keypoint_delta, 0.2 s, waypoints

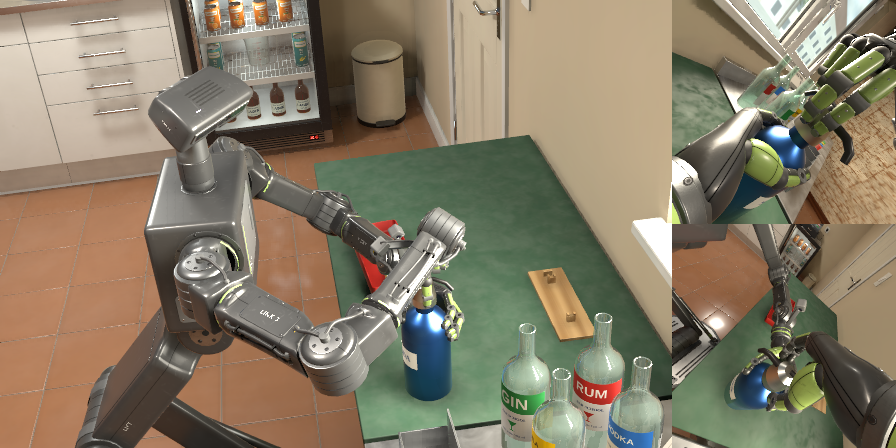R 66 1035 1400, -2 100 2, -11 -2 99, 58, tips 15 10 124, 24 82 125, 6 84 125, -10 43 57, -21 40 52. L 67 1113 1389, -28 11 -95, -96 3 29, 69, tips 29 -5 124, 24 -85 125, 6 -91 125, -12 -94 121, -27 -98 106. Base. Camera 1277, -5 53 85, 100 9 0

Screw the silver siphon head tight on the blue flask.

R495497489485512487525486562t500477498i500521500m500523500r500497504l501499505 L500516500513500496485507505t490454491i497527495m499515498r500506501l499503501 B500500500
